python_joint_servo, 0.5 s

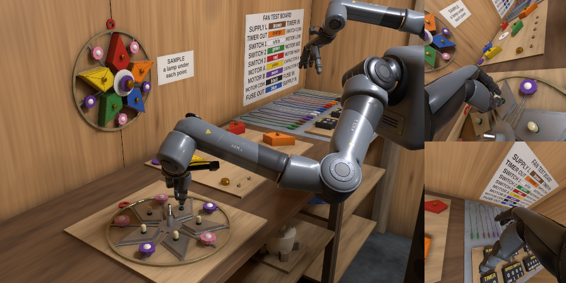R joints 97 38 -68 80 -112 83 -117, 604 53 283, 0 0 -100, 100 0 0, 96, tips 17 -13 122, 29 106 123, 6 107 125, -18 107 121. L joints -39 36 67 95 91 -86 -61, 157 682 58, 11 -2 -99, -98 17 -11, 5, tips 16 -35 123, 24 -55 125, 6 -57 124, -14 -43 57. Torso joints 614. Base. Camera -774 894 586, 89 -28 -36, -30 -95 0
right.servo_j([1.695, 0.669, -1.191, 1.395, -1.949, 1.440, -2.050])
right.gripper.move(0.096)
right.move_thumb(0.017, -0.013, 0.122)
right.move_index(0.029, 0.106, 0.123)
right.move_middle(0.006, 0.107, 0.125)
right.move_ring(-0.018, 0.107, 0.121)
left.servo_j([-0.681, 0.628, 1.165, 1.663, 1.592, -1.508, -1.056])
left.gripper.move(0.005)
left.move_thumb(0.016, -0.035, 0.123)
left.move_index(0.024, -0.055, 0.125)
left.move_middle(0.006, -0.057, 0.124)
left.move_ring(-0.014, -0.043, 0.057)
torso.move(0.614)
base.move(0.000, 0.000, 0.000)

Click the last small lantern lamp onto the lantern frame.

right.servo_j([1.695, 0.671, -1.191, 1.398, -1.949, 1.440, -2.049])
left.servo_j([-0.664, 0.662, 1.131, 1.604, 1.591, -1.528, -1.038])
left.gripper.move(0.000)
left.move_thumb(0.017, -0.041, 0.121)
left.move_index(0.024, -0.050, 0.123)
left.move_middle(0.006, -0.054, 0.123)
left.move_ring(-0.013, -0.043, 0.057)
